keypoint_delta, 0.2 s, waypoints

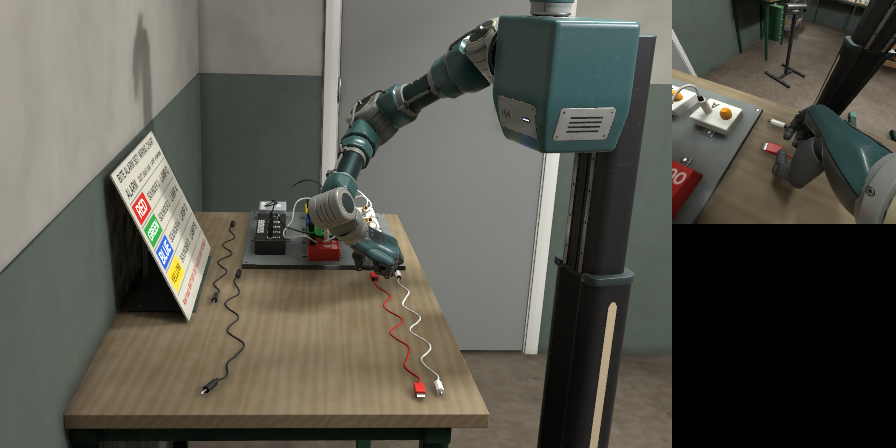R 103 580 1585, -3 89 46, 100 0 6, 8, tips 18 30 107, 18 63 108, 6 44 73, -10 40 65, -21 40 58. Base. Camera 591, 1 29 96, 100 -3 0

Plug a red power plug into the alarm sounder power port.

R498490482496500501505500502t499498500i499503500m500500501r500500502l500500500 B500500500
